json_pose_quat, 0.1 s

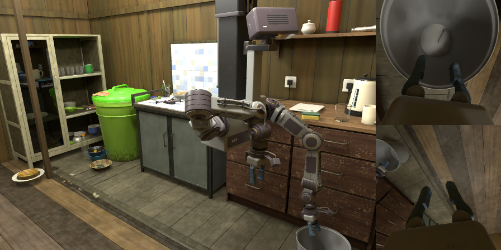R 290 -209 727, 0 0 -100, 1 -100 0, 30. L 339 225 302, 29 0 -96, 0 -100 0, 45. Base. Camera 809 -965 1200, -73 62 -28, 65 76 -3
{"right": {"position": [0.290, -0.209, 0.727], "rotation": [0.001, -1.000, -0.003, 0.001], "gripper": 0.030}, "left": {"position": [0.339, 0.225, 0.302], "rotation": [0.001, 0.989, -0.001, 0.149], "gripper": 0.045}, "base": [0.000, 0.000, 0.000]}

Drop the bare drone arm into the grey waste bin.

{"left": {"position": [0.324, 0.226, 0.352]}}
